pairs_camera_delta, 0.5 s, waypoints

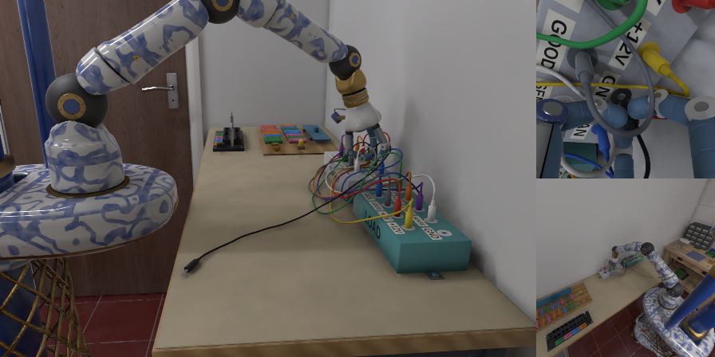R 262 -47 1060, 34 88 32, 94 -35 -4, 5, tips 0 -7 129, 12 4 134, -12 4 134. Base. Camera 1215, 0 -95 -31

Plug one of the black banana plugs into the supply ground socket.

position x=+0 y=+4 z=+1 rotation rx=+0.0 ry=-0.1 rz=+0.2 grip=-5 thumb thumb_x=+0 thumb_y=-2 thumb_z=+1 index index_x=-8 index_y=-1 index_z=-5 middle middle_x=+8 middle_y=-2 middle_z=-6 | base forward=+0 left=+0 turn_left=+0.0
